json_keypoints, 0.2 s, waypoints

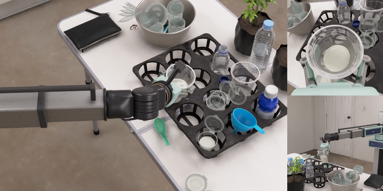R 861 -244 135, 78 39 -49, 34 -92 -21, 72. Camera 303 -958 1173, 33 54 -77, 85 -53 -1
{"arm": {"points": [768.1, -291.5, 194.0, 845.6, -201.7, 144.4, 876.8, -286.5, 125.5]}}

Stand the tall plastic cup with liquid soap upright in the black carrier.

{"arm": {"points": [769.7, -252.1, 191.0, 851.1, -172.2, 132.9, 881.7, -255.7, 129.1]}}
